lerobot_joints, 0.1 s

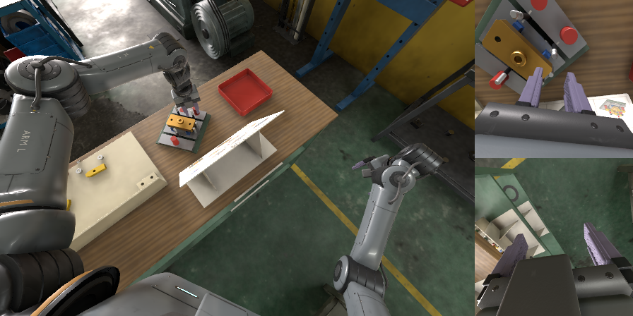R joints 25 12 -1 87 28 -115 17, 542 -360 126, 0 0 -100, -74 -67 0, 94. L joints 89 41 -110 66 -71 8 -22, 580 377 124, 0 0 -100, 67 -74 0, 36. Torso joints 569. Base. Camera 212 21 776, 34 13 -93, 37 -93 0
{"right_j1.pos": 24.7, "right_j2.pos": 12.3, "right_j3.pos": -0.6, "right_j4.pos": 87.4, "right_j5.pos": 28.2, "right_j6.pos": -115.0, "right_j7.pos": 17.3, "right_grip.pos": 100, "left_j1.pos": 89.4, "left_j2.pos": 41.0, "left_j3.pos": -110.2, "left_j4.pos": 65.8, "left_j5.pos": -70.6, "left_j6.pos": 7.8, "left_j7.pos": -21.6, "left_grip.pos": 38, "t1.pos": 569.3, "forward.pos": 0.0, "left.pos": 0.0, "turn_left.pos": 0.0}

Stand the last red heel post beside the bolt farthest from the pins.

{"right_j1.pos": 24.6, "right_j2.pos": 12.3, "right_j3.pos": -0.7, "right_j4.pos": 87.4, "right_j5.pos": 28.2, "right_j6.pos": -115.0, "right_j7.pos": 17.3, "right_grip.pos": 100, "left_j1.pos": 89.4, "left_j2.pos": 41.8, "left_j3.pos": -110.2, "left_j4.pos": 66.6, "left_j5.pos": -70.6, "left_j6.pos": 7.6, "left_j7.pos": -21.7, "left_grip.pos": 38, "t1.pos": 569.3, "forward.pos": 0.0, "left.pos": 0.0, "turn_left.pos": 0.0}
